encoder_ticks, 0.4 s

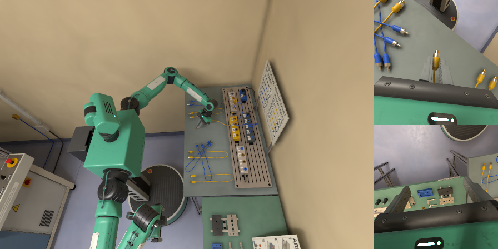R joints 98 90 -62 139 118 -112 54, 298 -386 373, 0 0 -100, 0 100 0, 110. L joints 75 58 -94 97 110 -88 64, 473 304 79, -49 -25 -83, -46 89 0, 13. Torso joints 709. Base. Camera 527 -484 1298, -10 55 -83, 99 0 -12
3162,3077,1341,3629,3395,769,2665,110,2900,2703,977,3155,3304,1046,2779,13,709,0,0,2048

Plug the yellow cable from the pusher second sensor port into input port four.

3161,3078,1341,3629,3395,770,2665,110,2981,2706,981,3225,3170,1057,2809,0,710,0,0,2048
